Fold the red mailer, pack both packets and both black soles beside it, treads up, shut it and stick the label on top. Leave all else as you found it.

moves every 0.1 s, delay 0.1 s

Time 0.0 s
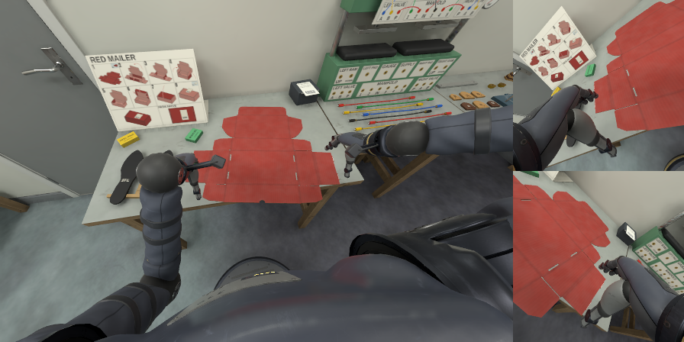C555 R567610332500600500474500597096t515488623i521606624m504606625r487607622l472604602e623511269 L454610315500600500525500403096t515512623i521394624m504394625r487393622l472396602e439624247 E485556

hold
R500503500 L500503500
R500510500e501510500 L500510500e500509499
R500518500e500518500 L500518500e500518500
R500521500e499521500 L500522500e500522501
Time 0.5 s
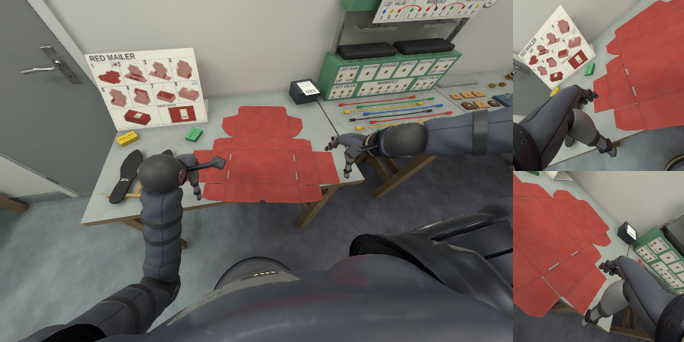C555 R567610332500600500474500597096t515488623i521606624m504606625r487607622l472604602e624511269 L454611315500600500525500403096t515512623i521394624m504394625r487393622l472396602e439623246 E485556

R500519500e499518499 L500519500e500521502
R500513500e499512499 L499513500e500515503
hold
L500500500
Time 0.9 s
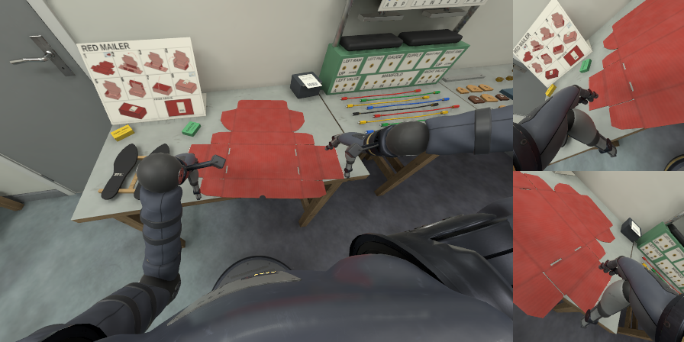C555 R567609332500600500474500597096t515488623i521606624m504606625r487607622l472604602e623511269 L453610315500600500525500403096t515512623i521394624m504394625r487393622l472396602e439624247 E485556

hold
hold
hold
B501500497
B507500486
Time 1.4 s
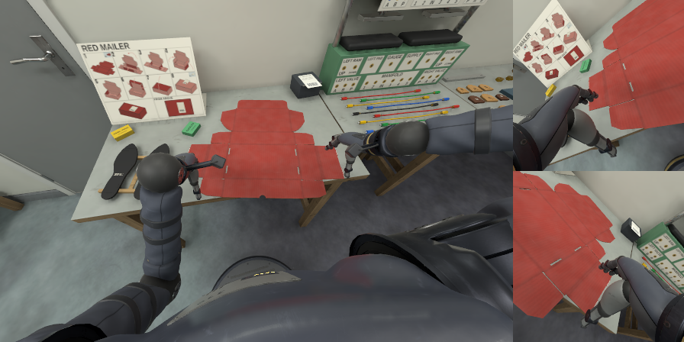C555 R567610332500600500474500597096t515488623i521606624m504606625r487607622l472604602e623511269 L454610315500600500525500403096t515512623i521394624m504394625r487393622l472396602e439624247 E485556

B516500468
R500501501 B524499451
R501501501 L501501503 B529498440
B531498438
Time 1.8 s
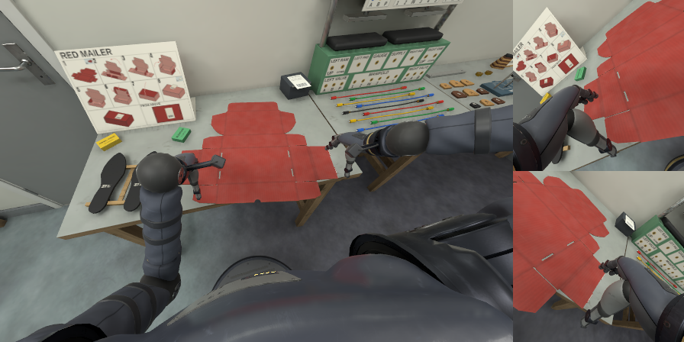C555 R567609332500600500474500597096t515488623i521606624m504606625r487607622l472604602e623511269 L454610315500600500525500403096t515512623i521394624m504394625r487393622l472396602e439624247 E485556

B529499444
B523499454
B515499468
R500499499 L500499498
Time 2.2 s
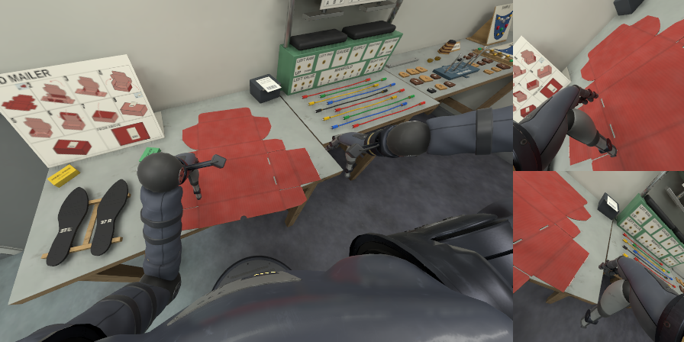C555 R568610331500600500474500597096t515488623i521606624m504606625r487607622l472604602e623511268 L454610315500600500525500403096t515512623i521394624m504394625r487393622l472396602e439624246 E485556

R499499499 L499499497
hold
hold
hold
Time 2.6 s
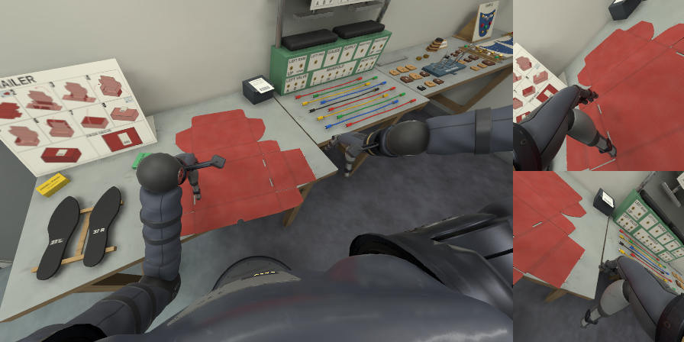C555 R567609332500600500474500597096t515488623i521606624m504606625r487607622l472604602e623511269 L453610315500600500525500403096t515512623i521394624m504394625r487393622l472396602e439624247 E485556

hold
R500500500
hold
L500500500
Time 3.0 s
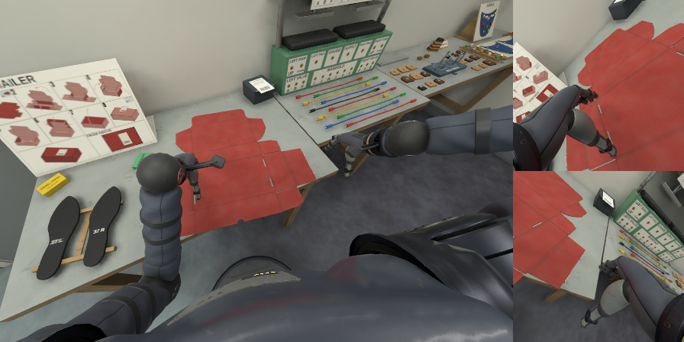C555 R567610332500600500474500597096t515488623i521606624m504606625r487607622l472604602e623511269 L453610315500600500525500403096t515512623i521394624m504394625r487393622l472396602e439624247 E485556

hold
L500500500
R501500501
R502500505501500499500e502505500
R504499509502500498500e505510499
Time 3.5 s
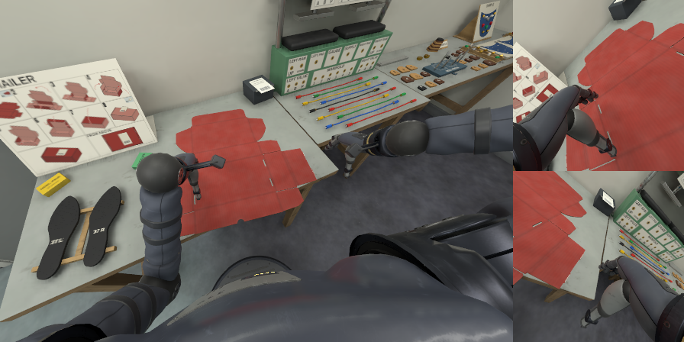C555 R567610332500600500474500597096t515488623i521606624m504606625r487607622l472604602e623511269 L454610315500600500525500403096t515512623i521394624m504394625r487393622l472396602e439624247 E485556

R507499513502500498500e507514498
R510500517502500497500e508518499
R510501520502500496500e509523501
R511501523502499496500e510528500
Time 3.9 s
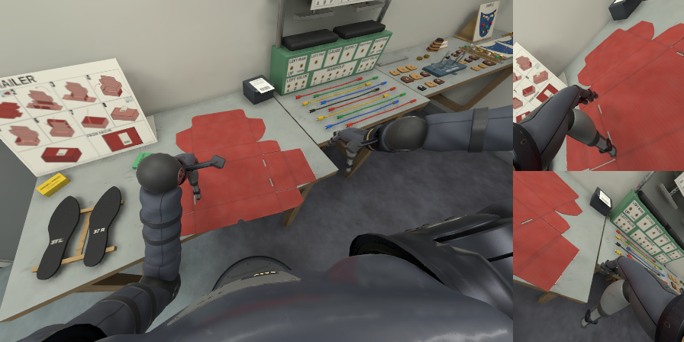C555 R570609338503600503474498597096t515488623i521606624m504606625r487607622l472604602e626517268 L453610315500600500525500403096t515512623i521394624m504394625r487393622l472396602e439624247 E485556

R511502524501498496500e511533499
R511503523500498497500e508536502
R509504523498496497500e506538505
R505506522497494497500e504542507
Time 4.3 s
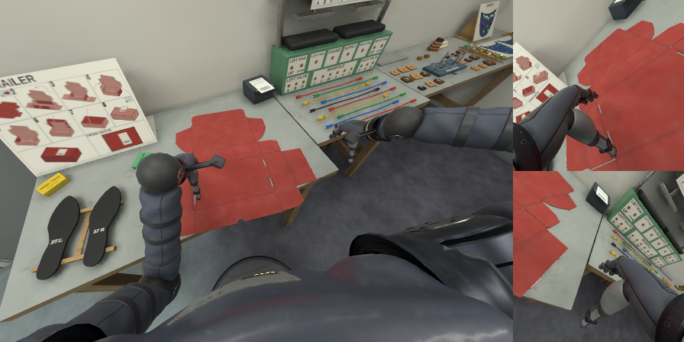C555 R576610347509600504472499596096t515488623i521606624m504606625r487607622l472604602e630530269 L453610315500600500525500403096t515512623i521394624m504394625r487393622l472396602e439624247 E485556

R500507520496492499500
R495507519494489501500
R489507517494486503500e493546515
R481506515494483505500e488543519
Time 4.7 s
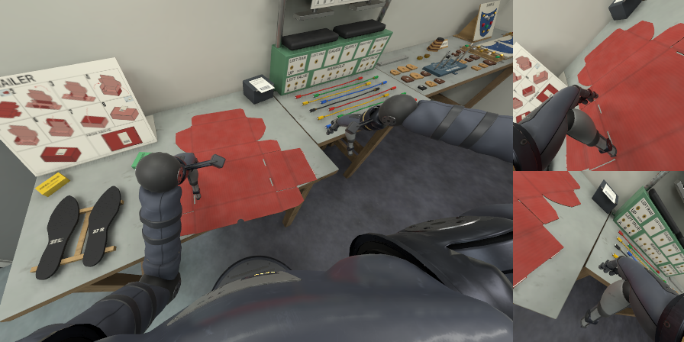C555 R576613356510600498461505592096t515488623i521606624m504606625r487607622l472604602e630549273 L453610315500600500525500403096t515512623i521394624m504394625r487393622l472396602e439624247 E485556

R475504514495480506500e485540520
R469502512496477508500e481539522
R465499510498474511500e478537522
R461495509501473513500
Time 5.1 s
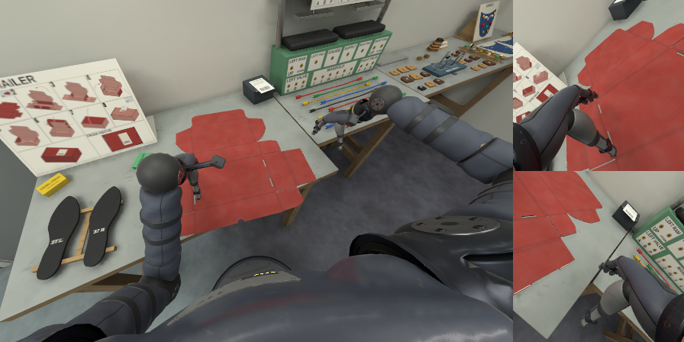C555 R566615362502600492436507576096t515488623i521606624m504606625r487607622l472604602e624567282 L453610315500600500525500403096t515512623i521394624m504394625r487393622l472396602e439624247 E485556

R459491508503473514500
R458487507505473515500
R459485505506474515500
R462484503507476515500
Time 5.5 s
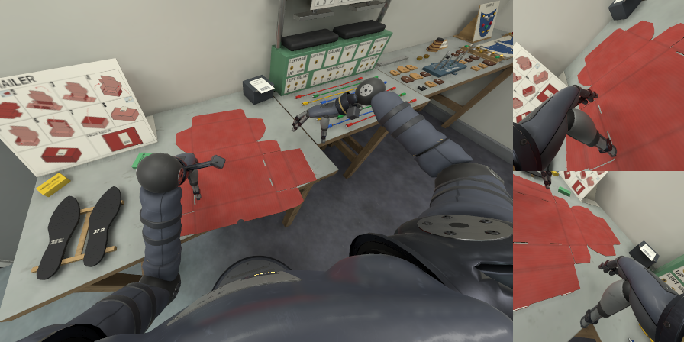C555 R548612366484598492411489545096t515488623i521606624m504606625r487607622l472604602e613580292 L453610315500600500525500403096t515512623i521394624m504394625r487393622l472396602e439624247 E485556

R465483502508479515500
R468483501508482515500
R473485501507484513500
R478487501507487511500
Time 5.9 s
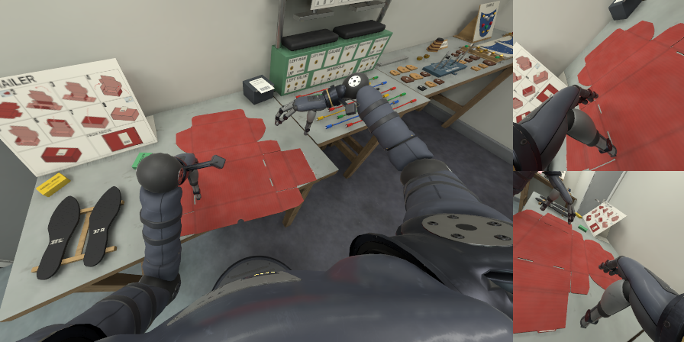C555 R532604367465594495407466512096t515488623i521606624m504606625r487607622l472604602e601586300 L453610315500600500525500403096t515512623i521394624m504394625r487393622l472396602e439624247 E485556

R483489500505491508500
R489493499503494505500
R494496499502497503500
hold
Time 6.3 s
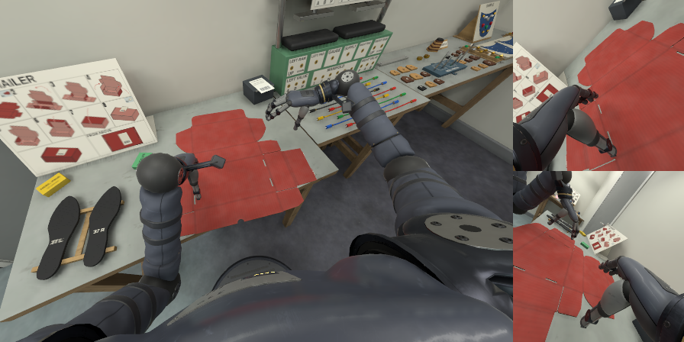C555 R524599367454589496411454495096t515488623i521606624m504606625r487607622l472604602e595589304 L453610315500600500525500403096t515512623i521394624m504394625r487393622l472396602e439624247 E485556

hold
E501500
E514493
E540480
E567467
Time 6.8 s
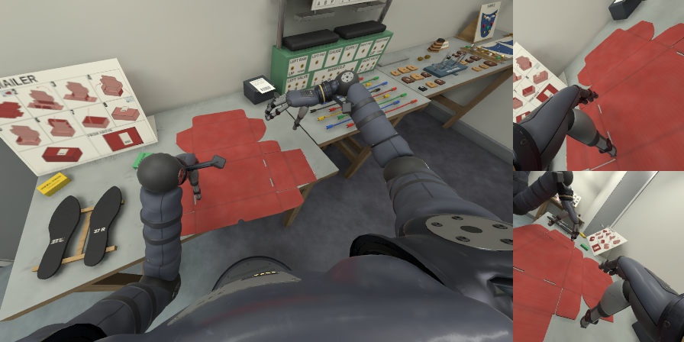C555 R525599367453588497412453495096t515488623i521606624m504606625r487607622l472604602e595589303 L455610315500600500524500403096t515512623i521394624m504394625r487393622l472396602e439625247 E485556

E579462
E568468
hold
hold
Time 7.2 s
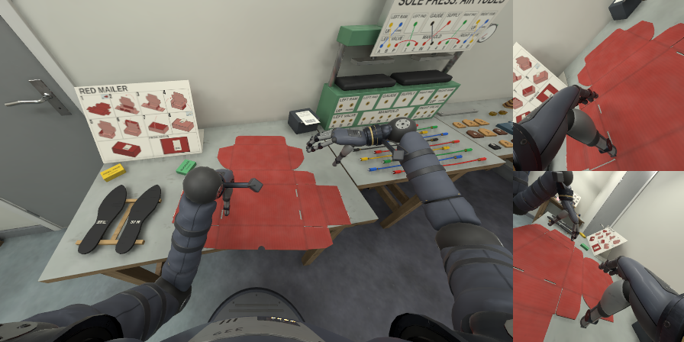C547 R563603352454588511414453520096t515488623i521606624m504606625r487607622l472604602e613592270 L481614322500600500496500400096t515512623i521394624m504394625r487393622l472396602e447628261 E502548

hold
hold
hold
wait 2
Rt500502501i500499500m500499500r500497500l500498501 L484498499504513496500t500497501i500501500m500501500r500503500l500502501e464501498
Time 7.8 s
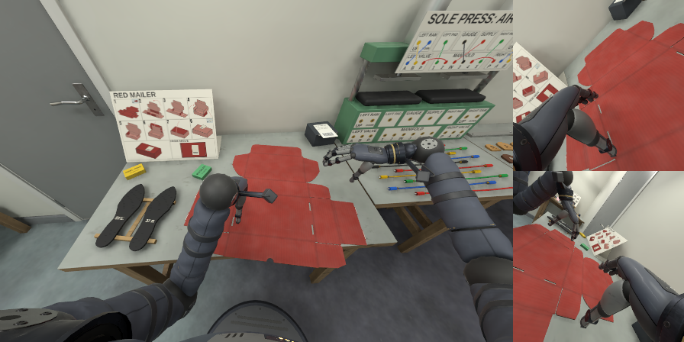C545 R572603346455588514416453526096t515488623i521606624m504606625r487607622l472604602e615593262 L488614322500600500489500401096t515512623i521394624m504394625r487393622l472396602e450629264 E506546

Rt500510503i500495502m500497501r500495500l500496502 L469497498507527493500t500490503i500505502m500503501r500506500l500504502e428500492
Rt500504501m500495500l500497502 L461495497508533491500t500496501m500505500r500505500l500503502e424497481
Rt500505501i500496501m500499500r500495500l500497502 L462495497508533490500t500494501i500507501m500503500r500505500l500503502e438495472
Rt500513502i500492502m500498500 L464494497509532490500t500485502i500511501m500505500e449493471
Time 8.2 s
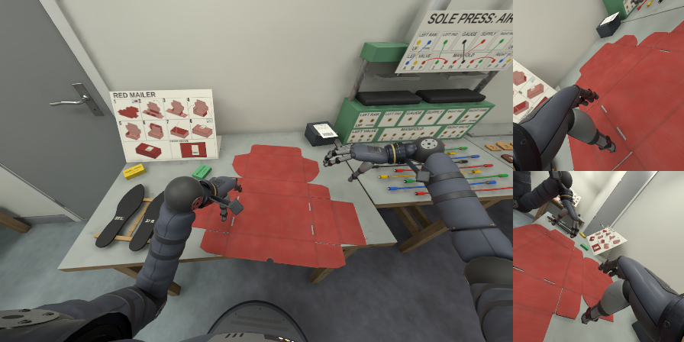C545 R572603346455588514416453526093t515494625i521602625m504603626r488602622l472601604e616593261 L478613322509599506459509409093t515505625i521398625m504397626r487398622l472399604e428628260 E506546

Rt500503500i500496500m500496500r500495500 L465495498509531491500t500497500i500503500m500504500r500505500e457491476
Rt500500499i500498499l500497501 L468495502508529491500t500501499i500500499m500504500l500503501e468490486
Rt500497498m500496499r500495500l500496502 L471495506507527492500t500504498i500501499m500504500r500505500l500504502e477489498
Rt500501499i500498499m500496500l500498501 L478495510506524493500t500500499m500504500l500502501e485490510
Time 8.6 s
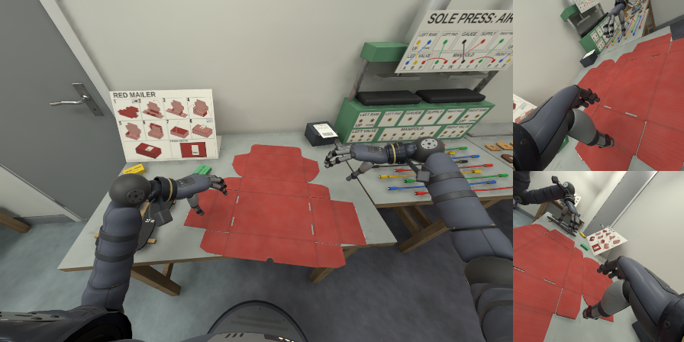C545 R572603346455588514416453526083t515500625i521595626m504599626r488597622l472598606e615593262 L464611322526596510426527439081t515500625i521405626m504402626r487404622l472402606e409625251 E506546

Rt500504500i500496500m500495500r500495500l500496502 L484495514505521493500t500497500i500504500m500504500r500505500l500504502e491491518
Rt500504500i500495500m500495500 L491495519505518494500t500496500i500503500m500505500e496491525
Rt500505500i500495500m500495500r500495500l501496502 L495495524504515496500t500496500i500505500m500505500r500505500l501504502e500490530
Rt500504500i500495500m500495500l501496501 L501496528503511497500t500496500m500505500l501504501
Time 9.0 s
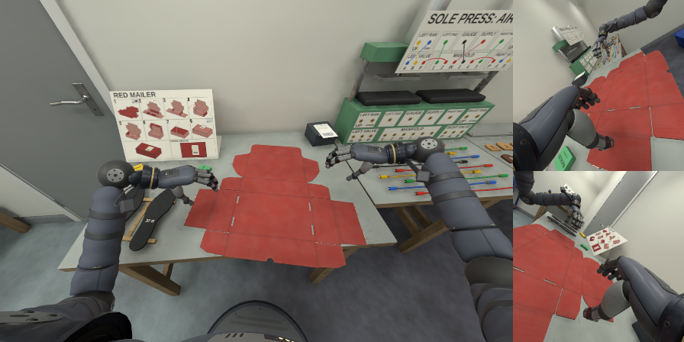C545 R572603346455588514416453526076t515502624i521592625m504594625r488591622l472593608e615593262 L457608328539592508414539467075t515498625i521409625m504407626r488409622l472407608e404621258 E506546

Rt500505500i500495500m500495500r500495500l500496501 L505495531502509498500t500496500i500505500m500505500r500505500l500504501
Rt500505500i500495500m500495500l500496501 L508495532502507498500t500496500m500505500l500504501
Rt500504500i500495500m500495500r500495500l500495500 L509495533502507499500t500496500i500505500m500505500r500505500l500505500
Rt500504500i500496500m500495500l500496500 L509495533502507499500t500496500m500505500l500504500
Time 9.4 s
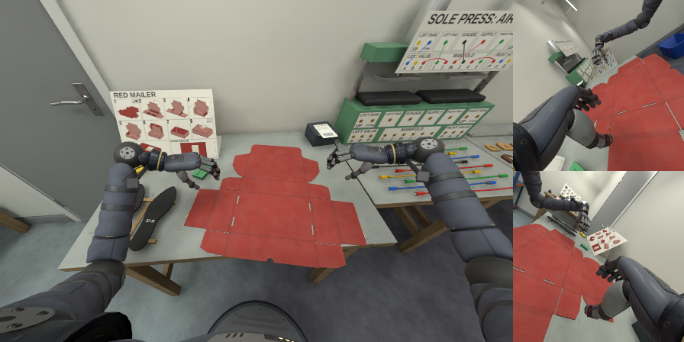C545 R572603346455588514416453526064t515508624i521586625m504587625r488586622l472588609e615593262 L458607341543590505412544482064t515493625i521415625m504414626r488414622l472412609e407616272 E506546

Rt500504500i500495500m500495500r500495500l500496500 L509495534502506498500t500496500i500505500m500505500r500505500l500504500
Rt500504500m500495500r500496500l500497500 L509495534502506498500t500496500m500504500l500503500
Ri500498500m500499500 L508495531502506498500t500496500
Rt500512499i500494500m500497500 L505497519502503499500t500496500i500503500m500502500
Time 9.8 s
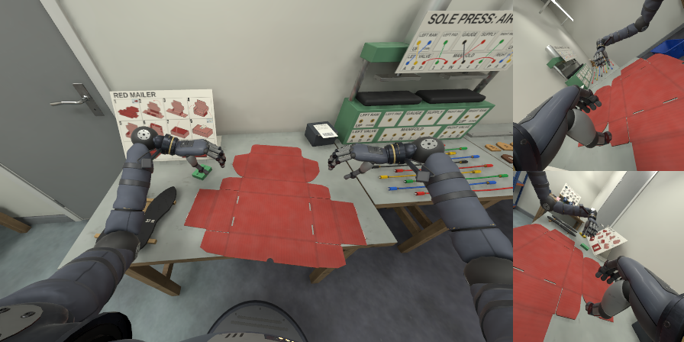C545 R572603346455588514416453526053t515512624i521580625m504581625r488580622l473582609e616593262 L463605355546589502412546492054t515489625i521420625m504420626r488420622l473418609e413609287 E506546

Rt500502500i500499500m500498500 L502499506t500488499i500507499m500504499
Rt500506500i500497500m500496500 L500499500t500498500i500501500m500501500
Rt500495500i500502500m499500500 Lt500502500i500498500m500499500
Ri500502500m500501500 L500500500500500500500
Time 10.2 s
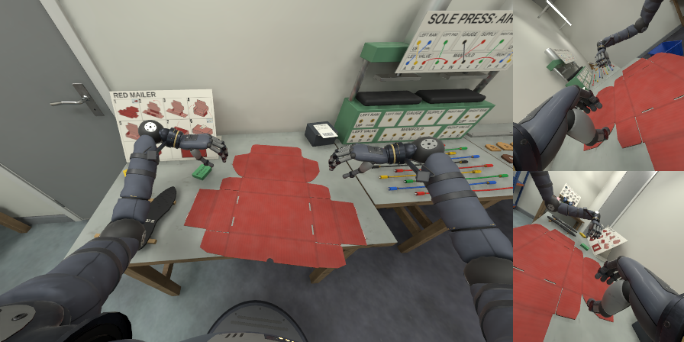C545 R572603346455588514416453526044t515518624i521577625m504578625r488579622l473581609e615593262 L464604360547588502412547496041t515480624i521425625m504423625r488420622l473419609e415606291 E506546

Rt500496500 Li500498500e490496499
Le478490497
Le473486497
Le473484497
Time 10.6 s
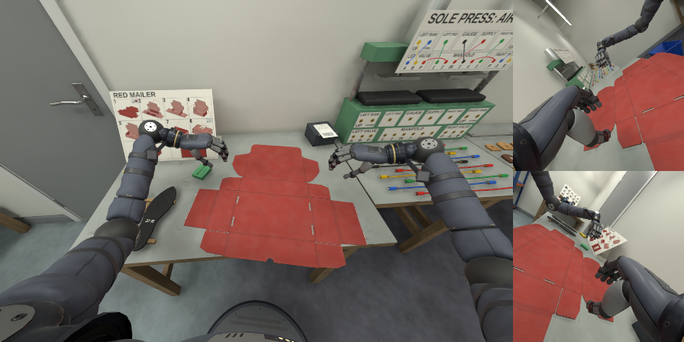C545 R572603346455588514416453526049t515515624i521579625m504579625r488579622l473581609e615593261 L464604360547588502412547496048t515485624i521422625m504421625r488420622l473419609e410603291 E506546

Le475482498
Le477481498
Le479480499
Le483483499
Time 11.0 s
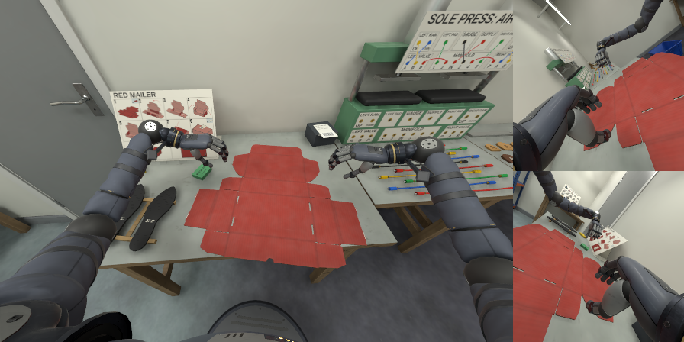C545 R572603346455588514416453526049t515515624i521579625m504579625r488579622l473581609e615593262 L464604360547588502412547496049t515485624i521421625m504421625r488420622l473419609e400596290 E506546

hold
L500500500
hold
hold
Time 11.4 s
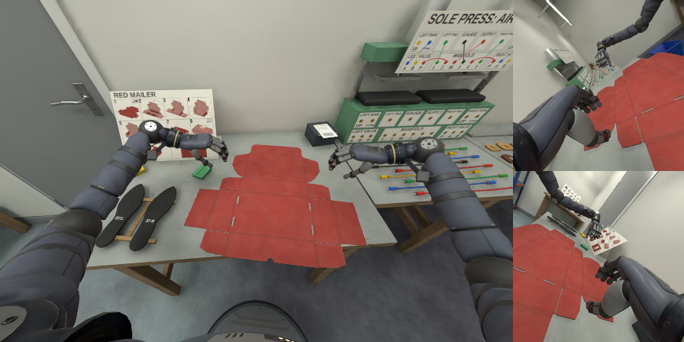C545 R572603346455588514416453526049t515515624i521579625m504579625r488579622l473581609e615593262 L464604360547588502412547496049t515485624i521421625m504421625r488420622l473419609e395592290 E506546

R500505500t500503500i500499500m500499500r500497500l500498500 L500505500t500497500i500501500m500501500r500503500l500502500
R501511500t500510499i500495499m500497499r500495500l500495500 L500511500t500490499i500505500m500503500r500505500l500505500
R501514500t500502500i500499500m500499500 L500513500t500498500i500501500m500501500
R500513500t501510499i500494500m500496500r500495500l500495500 L500513499t500489498i500506499m500504499r500505500l500505500
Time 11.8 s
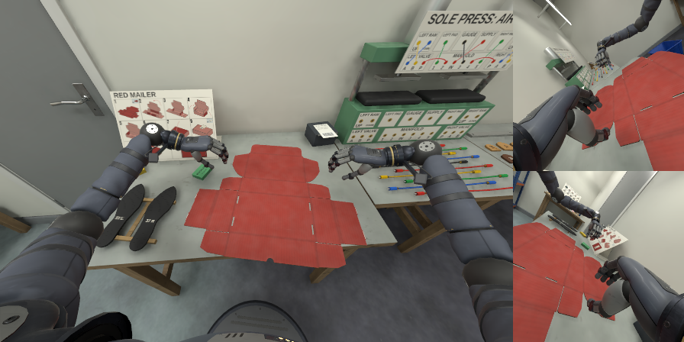C545 R572606347455588514416453526041t515520624i521576625m504577625r488576622l473578609e615594261 L464607360547588502412547495041t515479624i521424625m504423625r488424622l473422609e396593290 E506546

R500513500t500501500i500498500m500498500e500502499 L500512499t500499500i500503500m500503500r500503500
R500513500t500503500i500495500m500495500r500495500l500495500e500501499 L499513499t500497500i500504500m500505500r500505500l500505500
R501513500t499501501i500496500m500495500 L499513500i500503501m500504501
R500513501r500495500l500495500 L500513500t500498500i500504500m500505500r500505500l500505500
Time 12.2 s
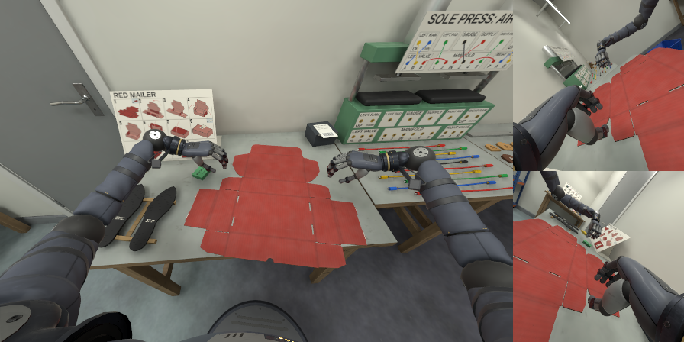C545 R572612347455588514416453526034t515524624i521572625m504573625r488570622l472572609e615595260 L464612360547588502412547496033t515476624i521428625m504427625r488429622l473428609e396595288 E506546

R500515501t500503500i500496500m500495500r500497500l500497500 L501515500t500498500i500505500m500505500l500503500
R499518500t500503500i500496500m500495500r500497500 L501518500t500497501i500505500m500505500r500503500l500503500
R498524500i500499500m499500500l500499500 L502524500i500503500l500501500
R497528500t501511497i500496499m500499499 L503527499t500494499i500503499m500502499e503507497
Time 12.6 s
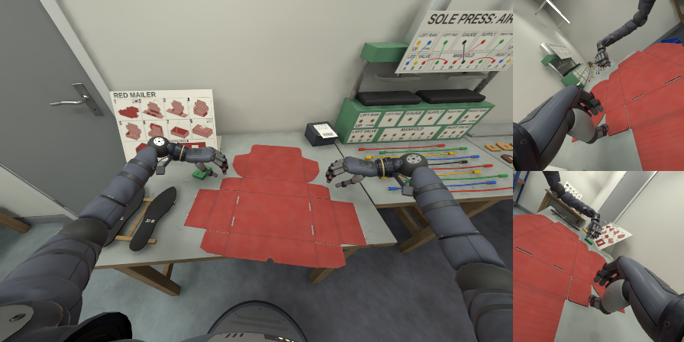C545 R572619347455588514416453526025t515527624i521567625m504567625r488566622l472569609e613597260 L464619360547588502412547496025t515474624i521434625m504433626r488433622l472432609e398597287 E506546

R497525500t500501500i500499500m500498500 L503524499t500499500i500501500m500501500
R498517500t500505499i500497500 L501517500i500499500
R500508500t501509498i500495499m500497500 L500508500
Rt500497500i500501500m500499500
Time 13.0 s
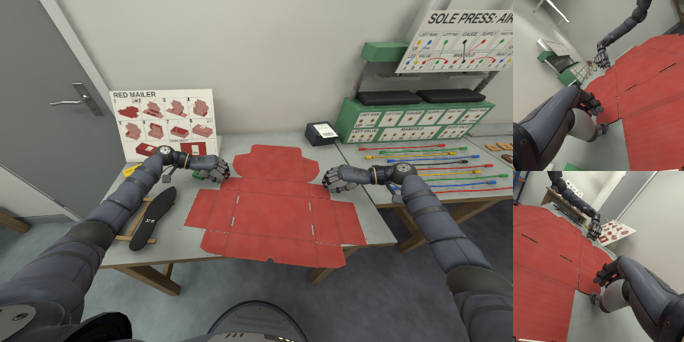C545 R571628347455588514416453526018t515532623i521564625m504566625r488566622l472568609e611601260 L465628360547588502412547495021t515470624i521435625m504435625r488434622l472432609e399600286 E506546

Rt499493501
Rt499492502i500503501m500501500 L500502500
R499500501 L501502500t499503500
R497501501t500496501 L504502499t499504501
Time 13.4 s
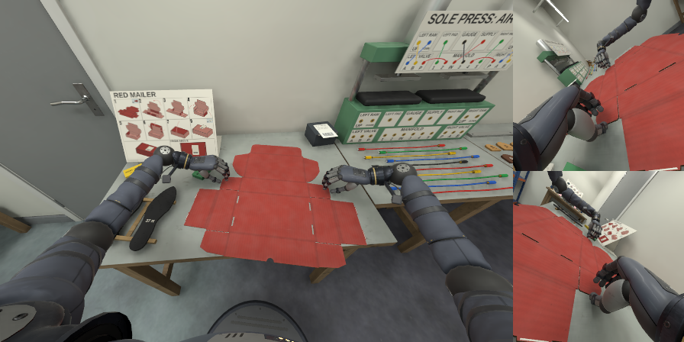C545 R571628347455588514416453526020t515531624i521566625m504565625r488566622l472568609e611601260 L465628360547588502412547496020t515470624i521434625m504435626r488434622l472432609e399600287 E506546

R494501501 L507502499
R491501501 L508502499t500504501
R491501501t499497501 L508502499
R494501501 L507502499
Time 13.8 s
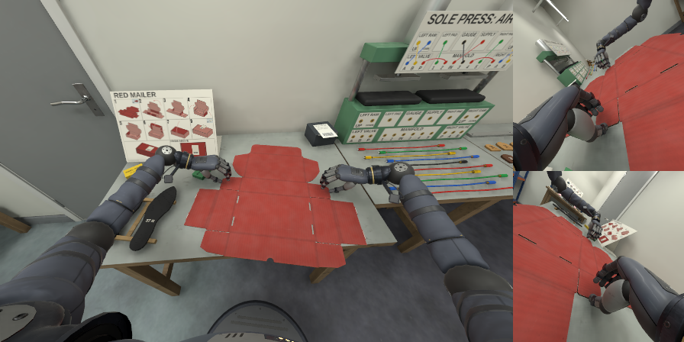C545 R569628348456588514415453526024t515527624i521565625m504566625r488566622l472568609e610601260 L467628360547588503412547495023t514473625i521434625m504435626r488434622l472432609e400600287 E506546

R496502501 L505502500
R497501501t501502500 L504501500
R498501500t501503500 L503500500t502499500
R498499500t501504499 L502499500t502497500
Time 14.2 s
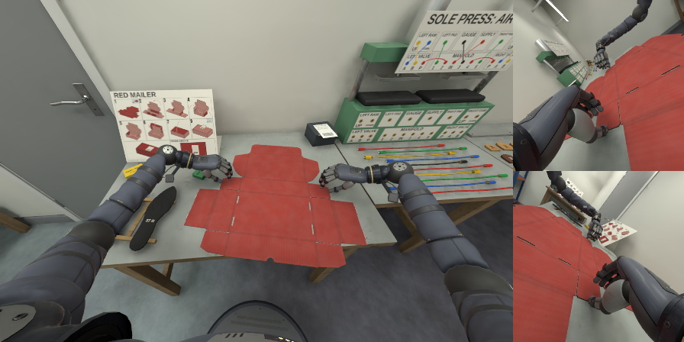C545 R568627348456589514415454526027t514524625i521565625m504566625r488566622l472568609e610601260 L468627360547588503412547495026t514476625i521434625m504435626r488434622l472432609e400600287 E506546

R498497500t501505499 L502497500
R498491500t502506499 L502491499t502495499
R498487501t502507499 L503487501t502494499
R499489508t502508499 L504489508t503493498
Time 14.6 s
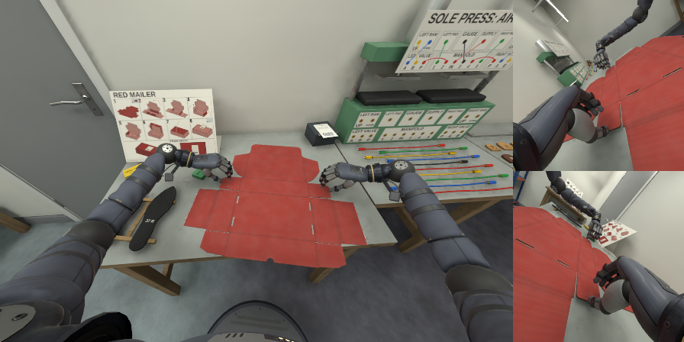C545 R568625347456589514415454526027t514524625i521565625m504566625r488566622l472568609e610600260 L468625360547588502412547495027t514477625i521434625m504435626r488434622l472432609e400600287 E506546

R500494517t502508499 L506494516t502492498
R501498522t501508498 L507497521t502491498
R501498523t501509498 L507498522t501490498
R501498522t501510498 L507498521t501490498
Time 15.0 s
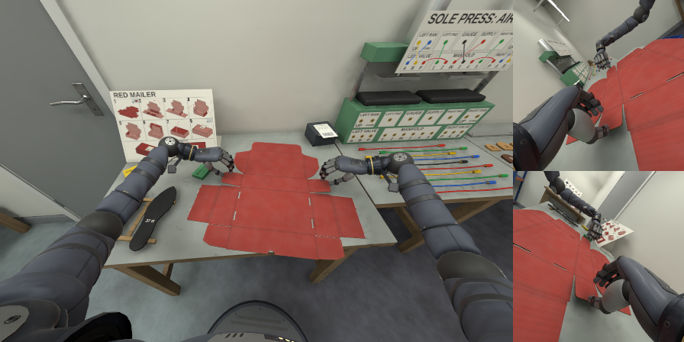C545 R569623354456589514415454526026t515524625i521565625m504566625r488566622l472568609e608598266 L470622367547588502412547495027t516476625i521434625m504435626r488434622l472432609e404597292 E506546

R500496521 L508496520t501489498
R495490514t501511498 L509489512t501488498
R489483506 L512483504t501488498
R488480502t500499500e503494502 L513480499t499500500
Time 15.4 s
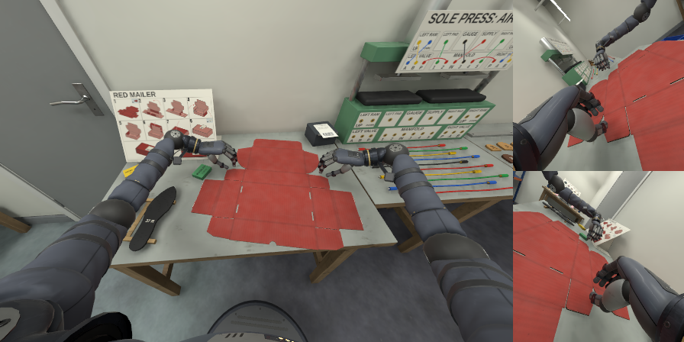C545 R568619361455588513416453526017t516533623i521565625m504566625r488566622l472568609e604594274 L473620373547588502412547495017t517467623i521434625m504435626r488434622l472432609e410594298 E506546

R485480501t499494501 L516479497t498506501
R482482502 L519482497
R482485502 L518485498t499504501
R495486501 L505486500e497493503
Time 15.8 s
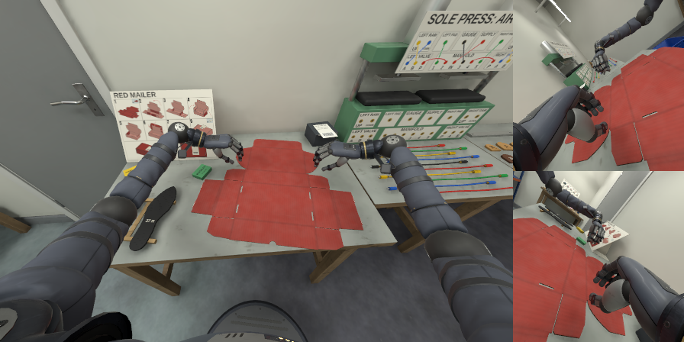C545 R561612362455588514416453526021t515529624i521565625m504566625r488566622l472568609e604593276 L480612372547588502412547496021t515471624i521434625m504435626r488434622l472432609e411593300 E506546

R510488498t500499500 L489488501
R525503497 L474503503
R533522496 L468522503
R529537497 L471537504
